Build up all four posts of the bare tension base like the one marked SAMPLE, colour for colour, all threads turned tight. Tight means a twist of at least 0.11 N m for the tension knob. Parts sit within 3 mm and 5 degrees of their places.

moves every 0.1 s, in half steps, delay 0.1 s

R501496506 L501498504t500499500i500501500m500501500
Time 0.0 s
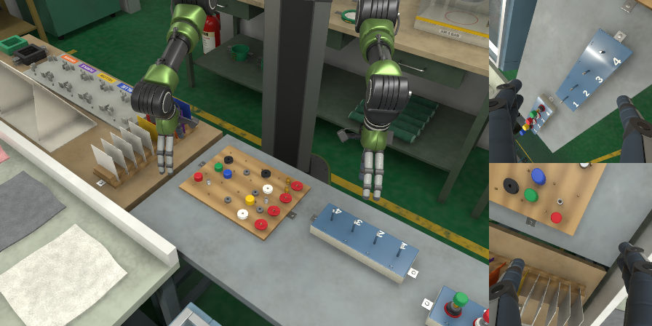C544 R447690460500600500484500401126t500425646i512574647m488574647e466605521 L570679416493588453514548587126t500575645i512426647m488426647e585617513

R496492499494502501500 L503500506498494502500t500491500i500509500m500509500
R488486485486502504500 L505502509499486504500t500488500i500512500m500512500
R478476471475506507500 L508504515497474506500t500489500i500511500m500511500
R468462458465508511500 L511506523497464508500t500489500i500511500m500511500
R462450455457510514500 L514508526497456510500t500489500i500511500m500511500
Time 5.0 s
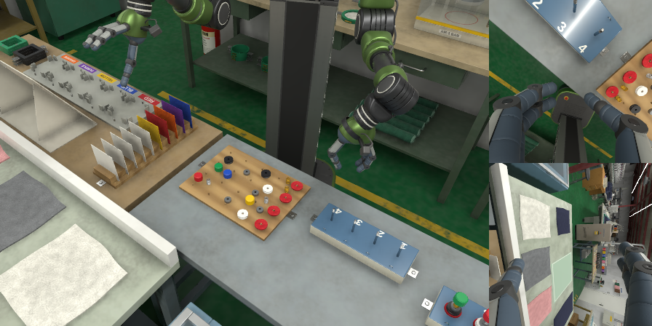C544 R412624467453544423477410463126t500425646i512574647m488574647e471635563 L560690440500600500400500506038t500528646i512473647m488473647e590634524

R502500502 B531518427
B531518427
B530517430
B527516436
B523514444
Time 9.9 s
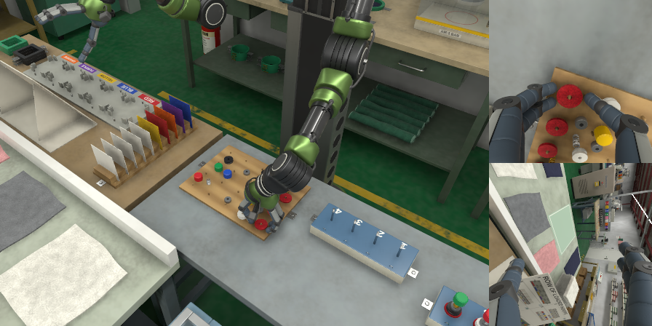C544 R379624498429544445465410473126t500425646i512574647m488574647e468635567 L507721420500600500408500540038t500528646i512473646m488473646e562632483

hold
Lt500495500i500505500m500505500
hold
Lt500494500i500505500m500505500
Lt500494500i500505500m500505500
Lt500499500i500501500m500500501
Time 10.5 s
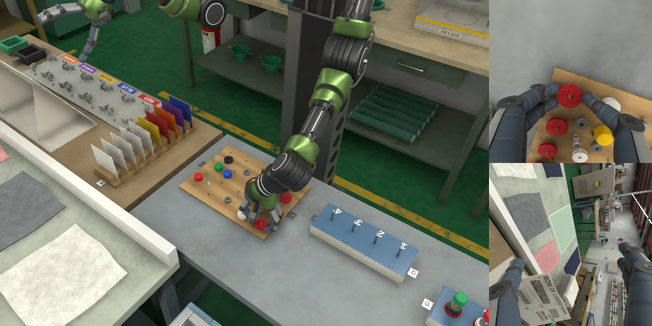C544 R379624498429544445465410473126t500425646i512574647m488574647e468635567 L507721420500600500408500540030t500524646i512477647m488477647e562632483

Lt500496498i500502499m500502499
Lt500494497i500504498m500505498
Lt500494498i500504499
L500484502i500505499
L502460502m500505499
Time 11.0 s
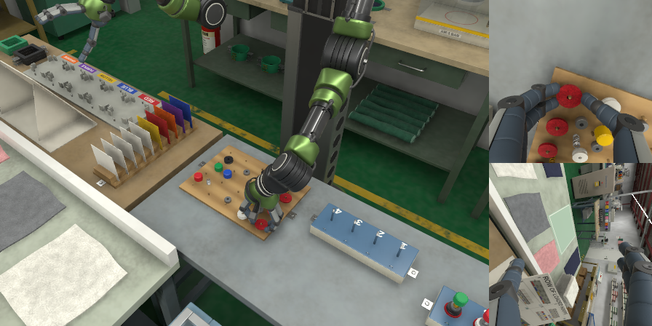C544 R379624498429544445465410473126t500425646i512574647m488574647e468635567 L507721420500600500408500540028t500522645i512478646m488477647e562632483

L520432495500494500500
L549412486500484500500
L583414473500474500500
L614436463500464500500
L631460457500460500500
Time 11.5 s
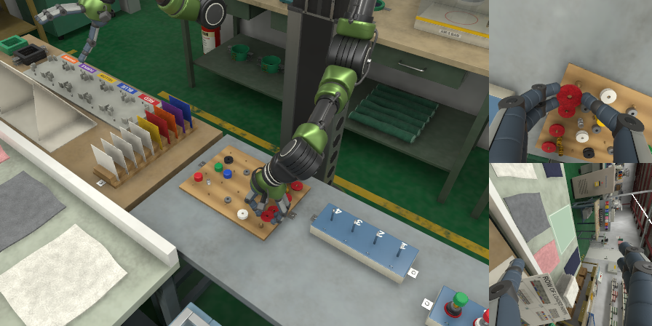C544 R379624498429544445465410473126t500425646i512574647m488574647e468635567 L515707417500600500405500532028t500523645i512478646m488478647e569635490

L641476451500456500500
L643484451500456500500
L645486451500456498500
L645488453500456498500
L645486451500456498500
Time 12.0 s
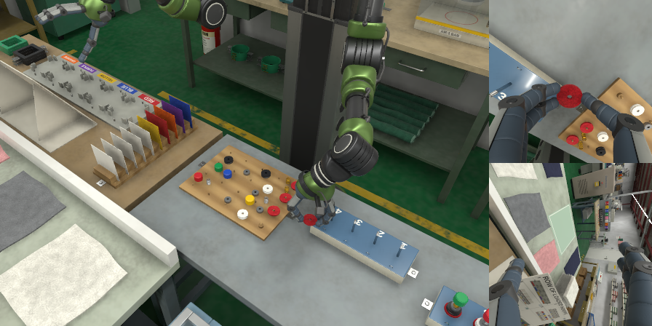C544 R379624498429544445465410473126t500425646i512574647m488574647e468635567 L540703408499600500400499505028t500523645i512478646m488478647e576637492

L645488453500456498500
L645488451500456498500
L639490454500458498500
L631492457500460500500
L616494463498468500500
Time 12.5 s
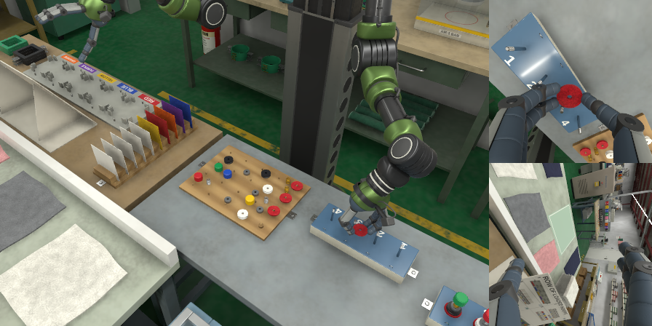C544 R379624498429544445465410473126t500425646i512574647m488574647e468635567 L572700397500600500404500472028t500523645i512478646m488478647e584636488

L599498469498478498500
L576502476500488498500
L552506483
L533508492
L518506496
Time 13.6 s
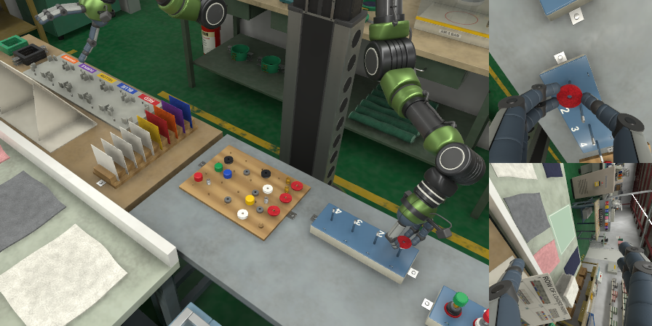C544 R379624498429544445465410473126t500425646i512574647m488574647e468635567 L591702391500600500408500460028t500523645i512478646m488478647e590633482

L501516504i500507498
L501520504t500492498
L500522502
L500524502
L500520502
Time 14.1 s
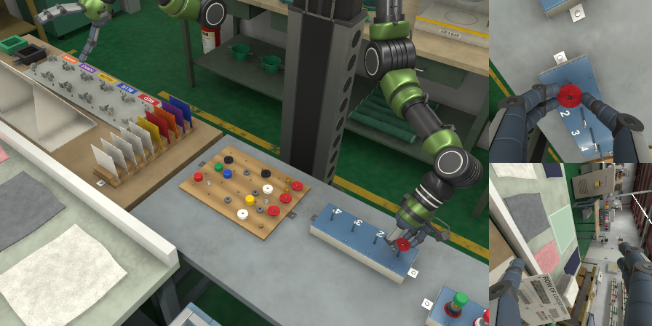C544 R379624498429544445465410473126t500425646i512574647m488574647e468635567 L591706391500600500408500460027t500522645i512479646m488478646e590633481

L500514502
hold
L500502502
hold
hold
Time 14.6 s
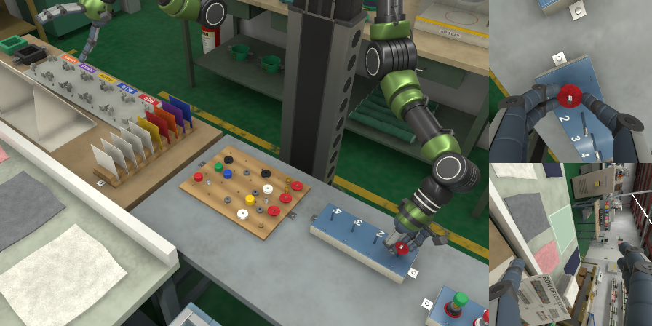C544 R379624498429544445465410473126t500425646i512574647m488574647e468635567 L591709391500600500408500460027t500522645i512479646m488478646e590632481

hold
hold
L499498504
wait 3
L500516502
L500534502
L500538502
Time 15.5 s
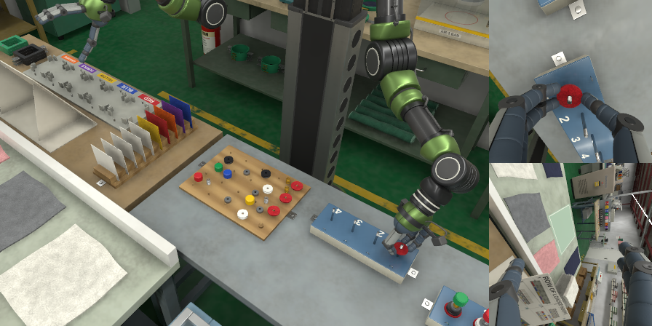C544 R379624498429544445465410473126t500425646i512574647m488574647e468635567 L591710391500600500408500460027t500522645i512479646m488478646e590632481

L500528502
L500514502
hold
hold
hold
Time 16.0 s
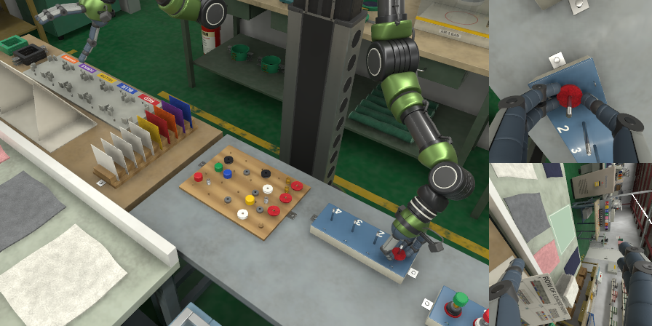C544 R379624498429544445465410473126t500425646i512574647m488574647e468635567 L591715391500600500408500460027t500522645i512479646m488478646e590631479

Lt500494498i500505499m500506498
Lt500498500i500502500m500502500
Lt500501500i500499500m500499500
Lt500502500i500498500m500498500
Lt500503500i500497500m500497500
Lt500503500i500497500m500497500
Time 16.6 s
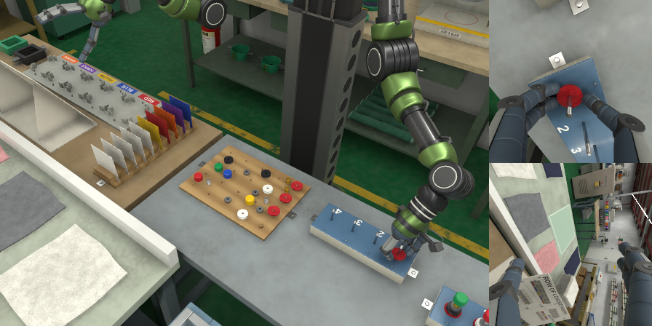C544 R379624498429544445465410473126t500425646i512574647m488574647e468635567 L591715391500600500408500460032t500525645i512476647m488476647e590631479

hold
Lt500502500i500498500m500498500
L501496504
L501476504
L499450506
L488420516498504500500
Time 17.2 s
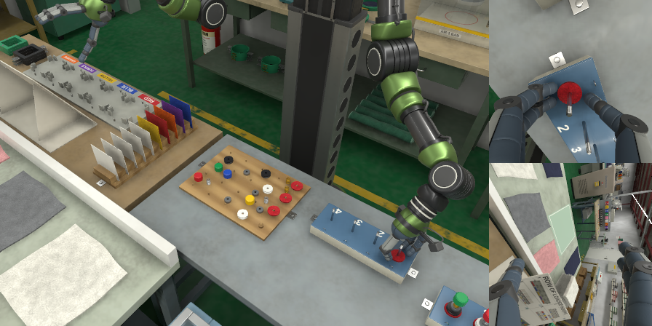C544 R379624498429544445465410473126t500425646i512574647m488574647e468635567 L591713391500600500408500460037t500528646i512474647m488473647e590632480

L472406534500512500500
L451420559500518500500
L432448582500524500500
L418480597500526500500
L413498602500526500500
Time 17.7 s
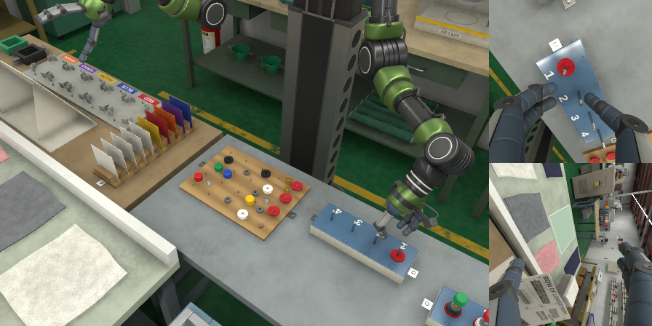C544 R379624498429544445465410473126t500425646i512574647m488574647e468635567 L583699400500600499405500469038t500528646i512474647m488473647e586637493

L411508604500526500500
L411512606502528500500
L411514606502528502500
L413514604500528502500
L413514604500526502500
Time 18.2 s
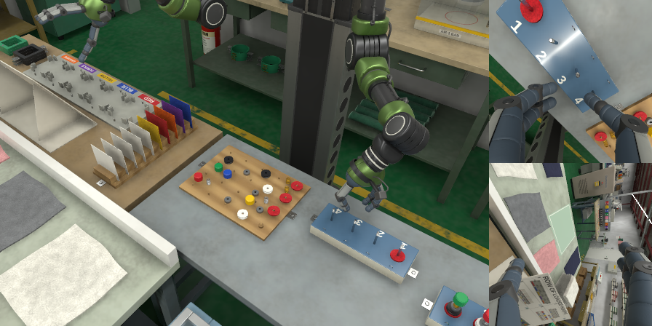C544 R379624498429544445465410473126t500425646i512574647m488574647e468635567 L565700421501600500401501488038t500528646i512474647m488473647e581641512

L413514604500526502500
L413516604500526500500
L413518604500528500500
L420520597500526500500
L427524588502524502500
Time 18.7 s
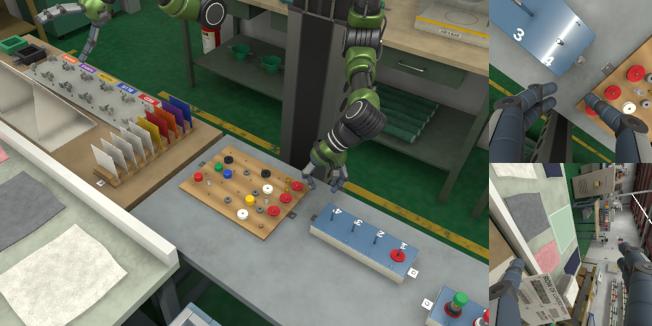C544 R379624498429544445465410473126t500425646i512574647m488574647e468635567 L546704442501600499400501507038t500528646i512474647m488473647e583641526

L441526572
L453530559
L469528540
L481526525
L492520513
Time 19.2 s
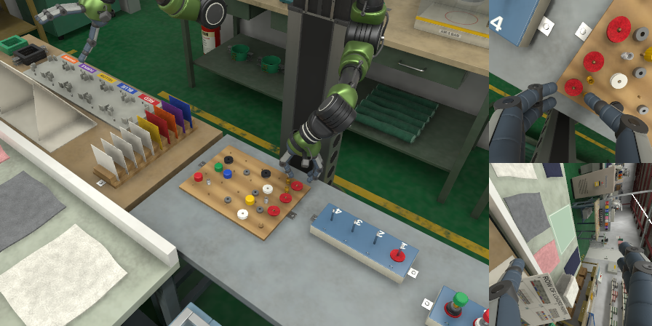C544 R379624498429544445465410473126t500425646i512574647m488574647e468635567 L536709454501600500401501515038t500528646i512474647m488473647e586641530

L497512506
hold
L500502502
hold
hold
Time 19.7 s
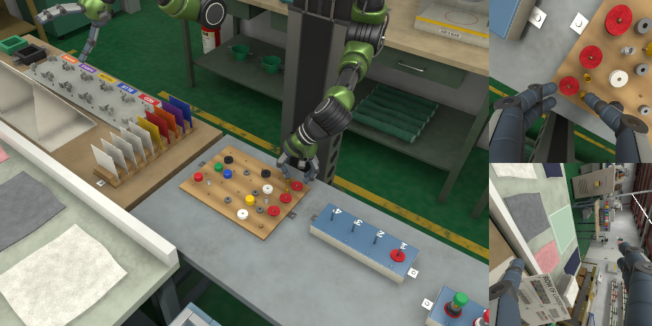C544 R379624498429544445465410473126t500425646i512574647m488574647e468635567 L535712455500600500401500515038t500528646i512474647m488473647e586641531

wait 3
L502498500
hold
L502500500
L502500500
hold
hold
L502522502
L502544502498502500500
L502552502
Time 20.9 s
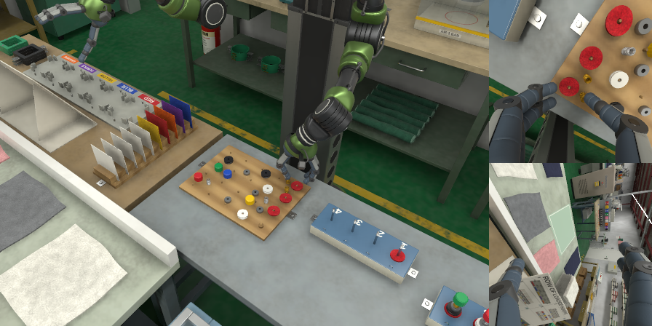C544 R379624498429544445465410473126t500425646i512574647m488574647e468635567 L535712455500600500401500515038t500528646i512474647m488473647e586641530

L502544502
L502526502500500500500
hold
hold
hold
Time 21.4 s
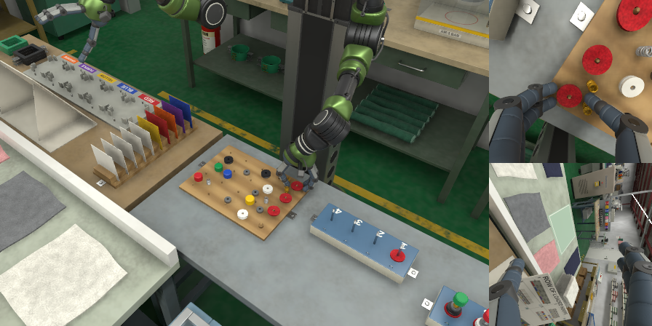C544 R379624498429544445465410473126t500425646i512574647m488574647e468635567 L535720455500600500401500516038t500528646i512474647m488473647e586641529

hold
Lt500495500i500505500m500505500
hold
Lt500495500i500505500m500505500
Lt500495500i500505500m500506500
Lt500500499i500500499m500506500
Lt500497499i500502499m500502499
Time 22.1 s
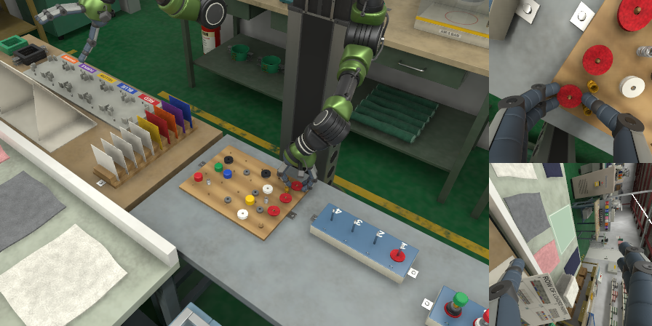C544 R379624498429544445465410473126t500425646i512574647m488574647e468635567 L535720455500600500401500516029t500523646i512478647m488478647e585641529

Lt500493497i500505498m500503498
Lt500494499i500503500m500501499
L502486500t500496499m500502499
L502464500i500504499m500503499
L512440486500496500500
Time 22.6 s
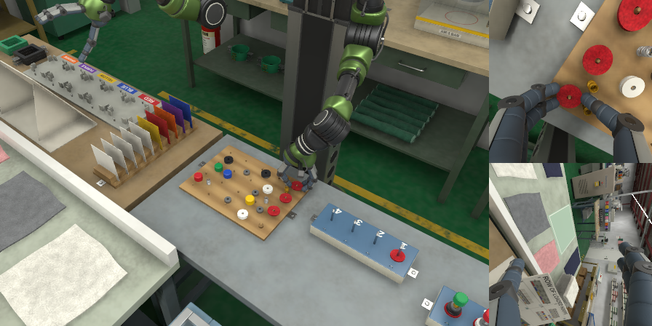C544 R379624498429544445465410473126t500425646i512574647m488574647e468635567 L535719455500600500401500516028t500523645i512477647m488478647e586641529

L532424464500486500500
L552424437500478500500
L571438414500470500500
L582456401500466500500t500496499
L587466394500466500500t500495499i500504499m500504499
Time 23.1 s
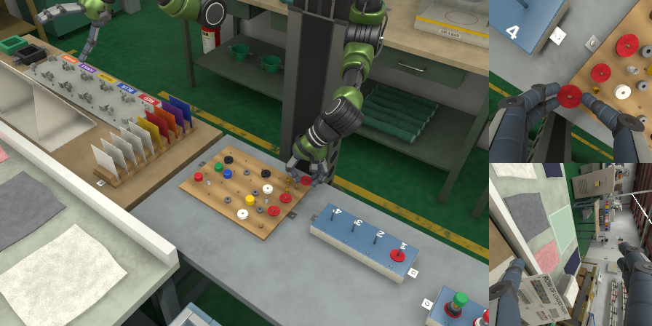C544 R379624498429544445465410473126t500425646i512574647m488574647e468635567 L541707447500600500400500506028t500523645i512478647m488478646e584641528

L589472394500466500500i500505499
L591474391500466498500
L591474391500466498500
L591474391500464498500
L587476396500466500500
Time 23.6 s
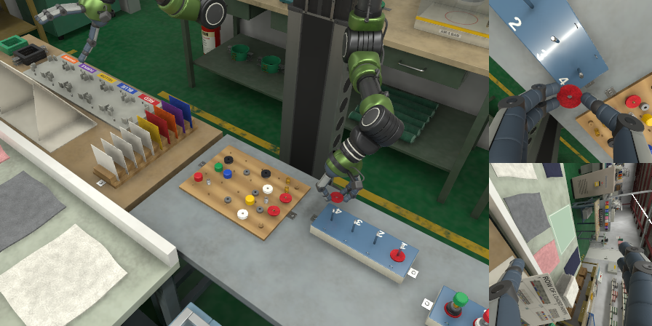C544 R379624498429544445465410473126t500425646i512574647m488574647e468635567 L561701423500600500402500479028t500523645i512478647m488478646e581641511

L582482403498468500500
L571490414498474498500
L559500428498482498500
L545508446
L530514466
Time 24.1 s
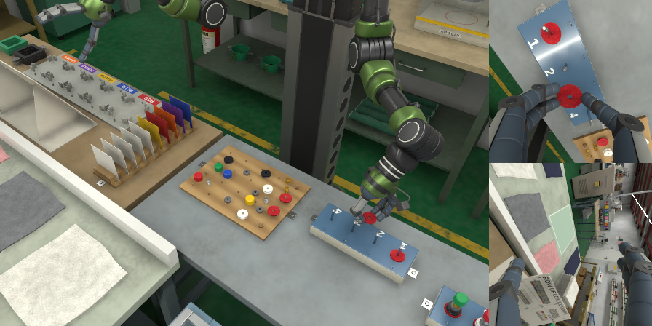C544 R379624498429544445465410473126t500425646i512574647m488574647e468635567 L575699405500600500408500462028t500523645i512478647m488478646e584639498

L518516482500498500500
L509512493
L504508497
hold
hold
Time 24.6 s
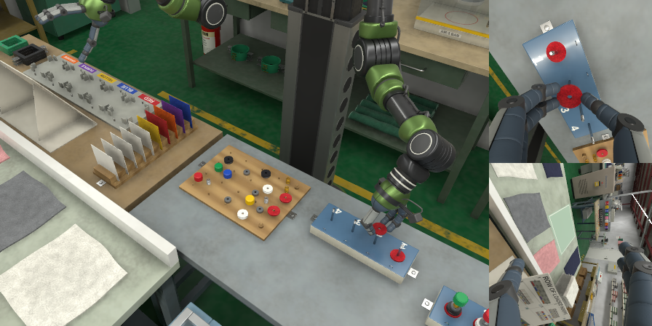C544 R379624498429544445465410473126t500425646i512574647m488574647e468635567 L579702400500600500408500460028t500523645i512478647m488478646e585637493

L500498502
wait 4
L501498504
hold
hold
hold
L500504502t500492498i500507498m500506499
L501512504
L501518504t500491498i500508498
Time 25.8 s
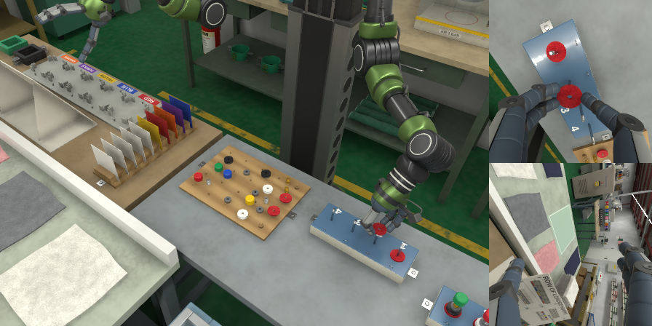C544 R379624498429544445465410473126t500425646i512574647m488574647e468635567 L579702401500600500408500460027t500522645i512478647m488479647e585637493

L500520502m500506498
L502524502m500507498
L500524502
L500520502t500492497
L500514502
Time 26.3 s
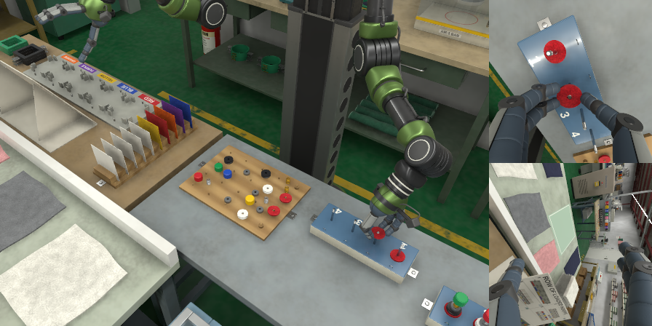C544 R379624498429544445465410473126t500425646i512574647m488574647e468635567 L579707401500600500408500460027t500522646i512478647m488479647e585637493

hold
L500504502
hold
hold
hold
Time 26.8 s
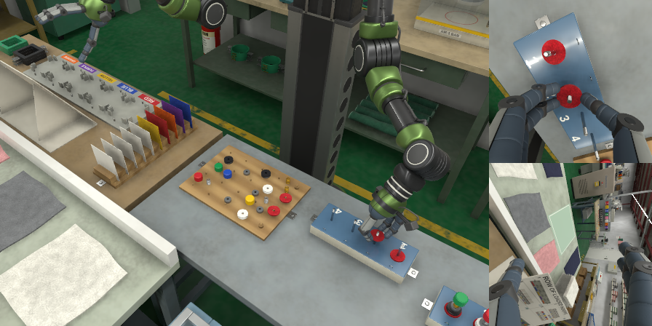C544 R379624498429544445465410473126t500425646i512574647m488574647e468635567 L579708401500600500408500460027t500522645i512478647m488479647e585637492

L500518502
L500536502
L500540502
L500530502
hold
hold
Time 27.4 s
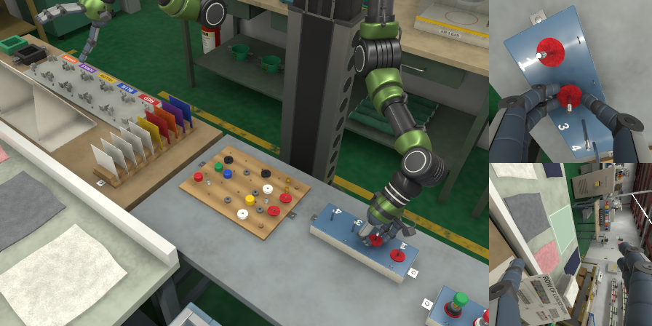C544 R379624498429544445465410473126t500425646i512574647m488574647e468635567 L579714401500600500408500460027t500522645i512478647m488479647e585637491

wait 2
Lt500496499i500504499m500503499
Lt500501500i500501500m500501500
Lt500501500i500498500m500498500
Lt500502500i500497500m500497500
Lt500503500i500496500m500496500
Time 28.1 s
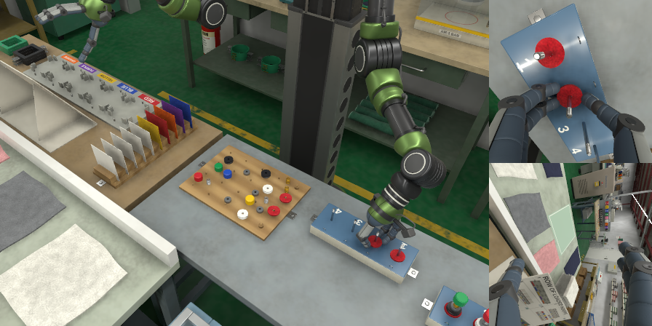C544 R379624498429544445465410473126t500425646i512574647m488574647e468635567 L579715401500600500408500460030t500524645i512476647m488478647e585637491

Lt500503500
hold
hold
L502486502m500499500
L502462502
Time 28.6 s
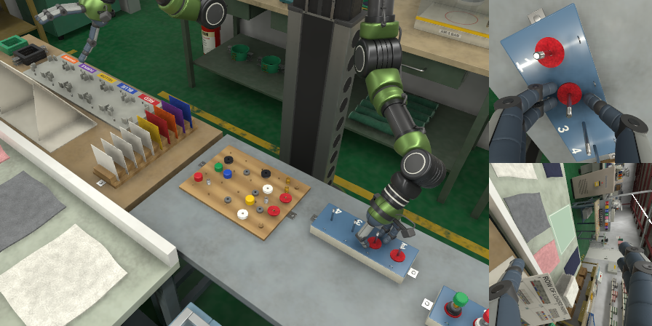C544 R379624498429544445465410473126t500425646i512574647m488574647e468635567 L579714401500600500408500460036t500527645i512473647m488474647e585637491

L491434509m500499500
L475410523500502500500t500501500
L449416545500504500500
L424442566500506500500
L404476581500506500500
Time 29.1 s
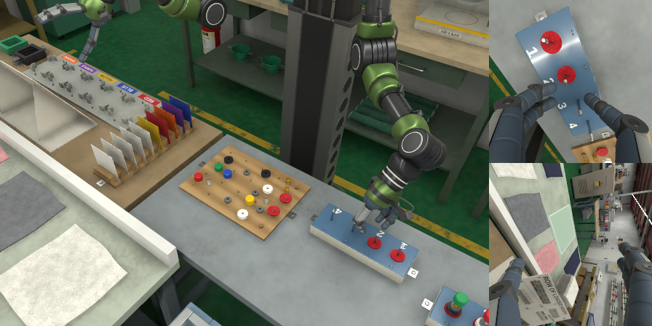C544 R379624498429544445465410473126t500425646i512574647m488574647e468635567 L572700406500600500408500461038t500528645i512473647m488473647e583639499

L395502588500506500500
L391518591500506500500
L391524591500506500500
L391524591500506502500
L393524591500506502500
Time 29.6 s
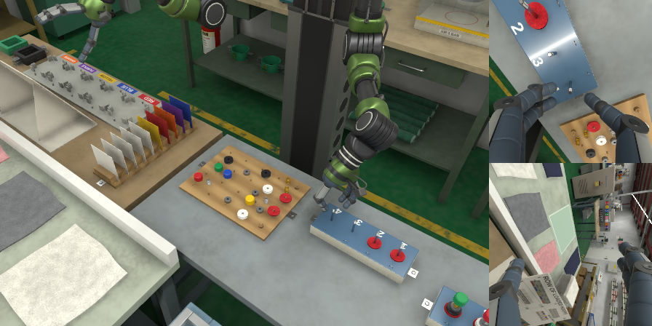C544 R379624498429544445465410473126t500425646i512574647m488574647e468635567 L550703423501600500406501465038t500528645i512473647m488473647e581641515

L397526588500506502500
L404526581
L415526572500504502500
L429524560
L446522547
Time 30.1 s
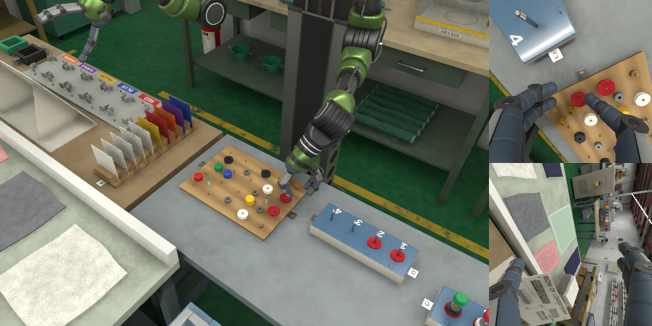C544 R379624498429544445465410473126t500425646i512574647m488574647e468635567 L531708439500600500405500468038t500528645i512473647m488473647e583641523

L464520533
L479516521
L487512512
hold
hold
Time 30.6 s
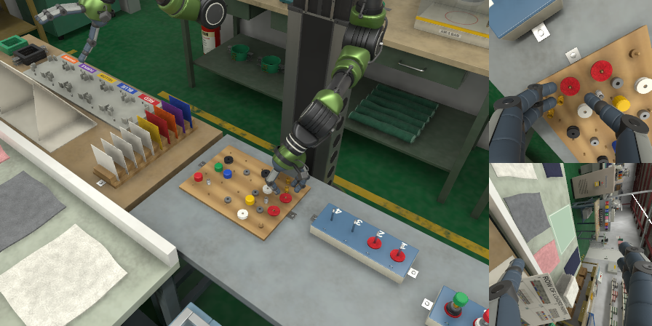C544 R379624498429544445465410473126t500425646i512574647m488574647e468635567 L526711443500600500405500469038t500528645i512473647m488473647e584641524

hold
L502500502
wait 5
L502500500
hold
hold
hold
L502522502
L502544502
L502552502
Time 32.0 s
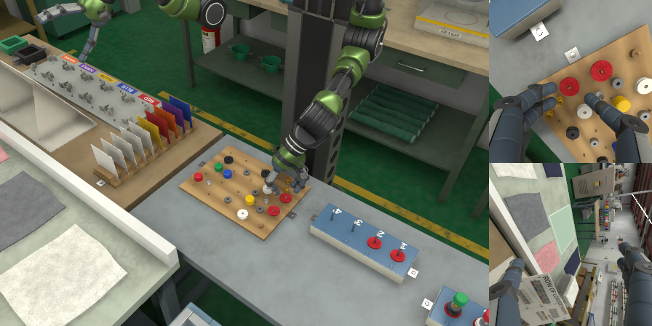C544 R379624498429544445465410473126t500425646i512574647m488574647e468635567 L526713443500600500405500469038t500528645i512473647m488473647e583641523

L502544500
L502526500
hold
hold
hold
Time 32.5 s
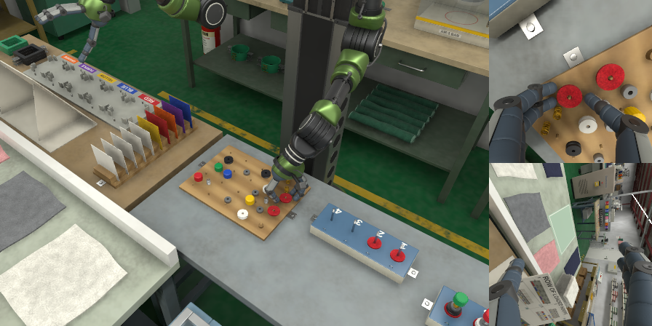C544 R379624498429544445465410473126t500425646i512574647m488574647e468635567 L526720443500600500405500469038t500528645i512473647m488473647e583641522

hold
Lt500495500i500506500m500506500
hold
Lt500495500i500506500m500506500
Lt500498500i500506500m500502500
Lt500501500i500506500
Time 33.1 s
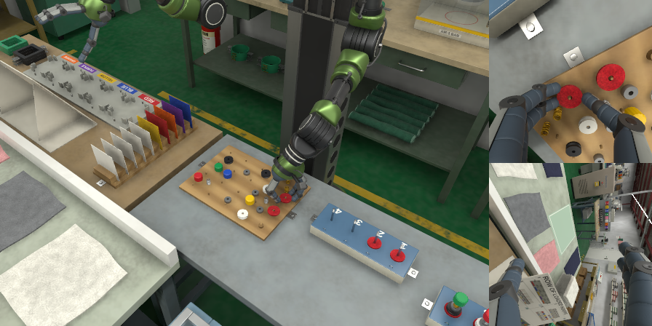C544 R379624498429544445465410473126t500425646i512574647m488574647e468635567 L526720443500600500405500469029t500524646i512479647m488478647e583641522

Lt500498499i500502499m500503499
Lt500494498i500503498m500506498
L500500502t500494499i500501499m500504499
L500488502t500495499
L502466502i500502499
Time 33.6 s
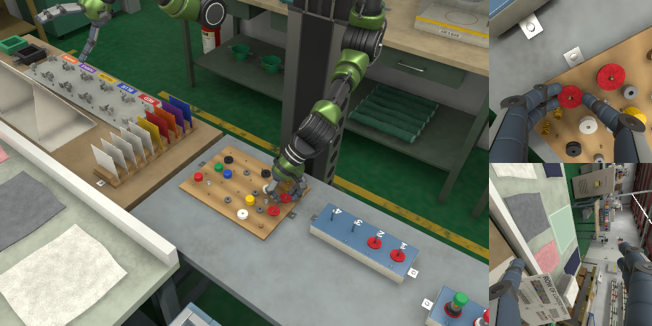C544 R379624498429544445465410473126t500425646i512574647m488574647e468635567 L526720443500600500405500469028t500524645i512480647m488478647e583641522

L511440494m500504499
L528416480500498500500
L549414461500496500500
L571428442500494500500m500505499
L588448430500492500500t500495499i500503500
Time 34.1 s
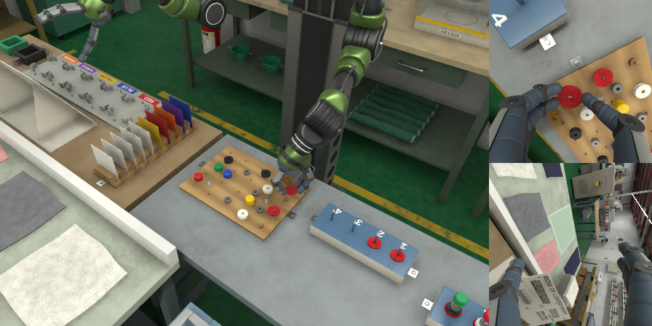C544 R379624498429544445465410473126t500425646i512574647m488574647e468635567 L532706438499600500406499467028t500524645i512480646m488478647e583641523

L597466423500492498500i500504499
L600476420
L602482420500494498500m500506498
L599484423500494500500t500494498
L593488427500494500500
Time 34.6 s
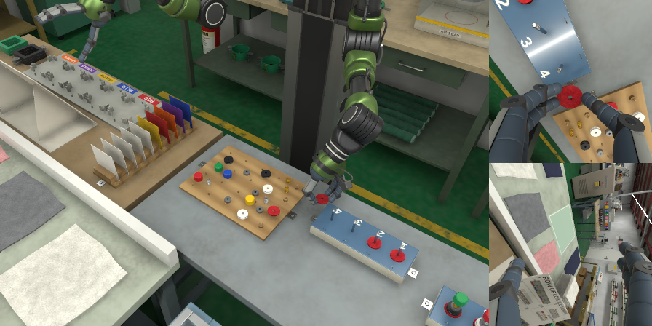C544 R379624498429544445465410473126t500425646i512574647m488574647e468635567 L551701422500600500407500463027t500523645i512480646m488479647e581641514

L582492437500494498500
L570496446
L555500458
L539504471
L524506483
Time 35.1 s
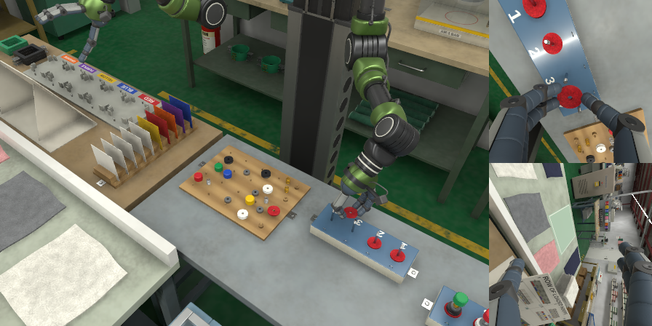C544 R379624498429544445465410473126t500425646i512574647m488574647e468635567 L565701411500600500408500460027t500523645i512480646m488478647e582640505

L513506492
hold
hold
hold
L504504499t500493498i500504499m500506498
L504510499t500492498i500505499m500508498
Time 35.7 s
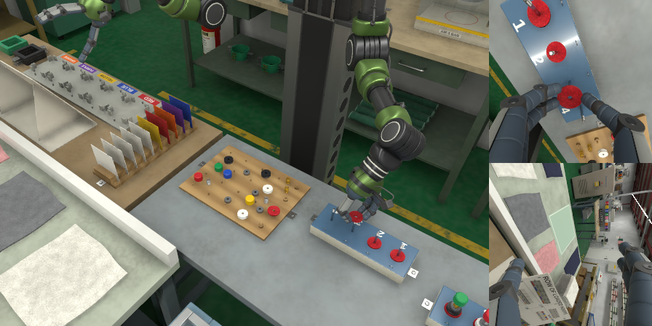C544 R379624498429544445465410473126t500425646i512574647m488574647e468635567 L567702410500600500408500460027t500523645i512480646m488478647e582640504

L504516499
L502520502i500506499
L502524502t500492498
L502524502i500506498
L500522502
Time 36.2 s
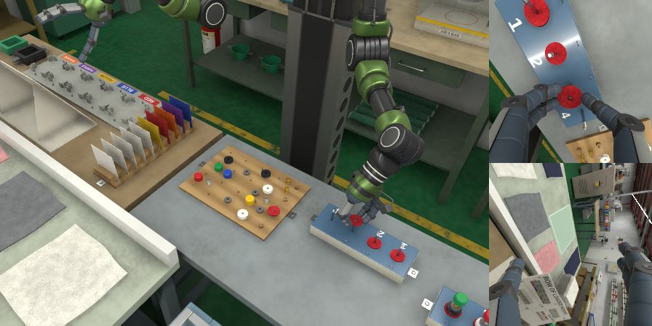C544 R379624498429544445465410473126t500425646i512574647m488574647e468635567 L567706410500600500408500460026t500523645i512480647m488478647e582640503

L500514502
L500508502
hold
hold
hold
L500498502
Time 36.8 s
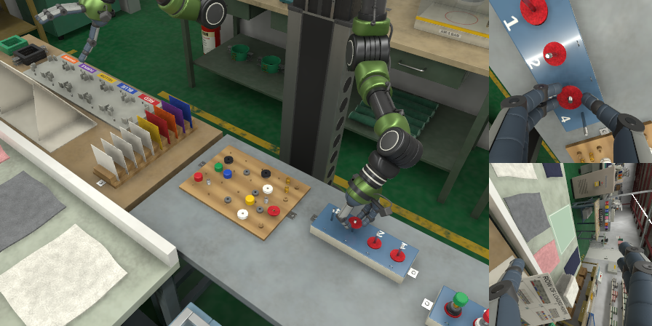C544 R379624498429544445465410473126t500425646i512574647m488574647e468635567 L567708410500600499408500460026t500523645i512481646m488479647e582640503

L500494502
hold
hold
L500502502
L500506502
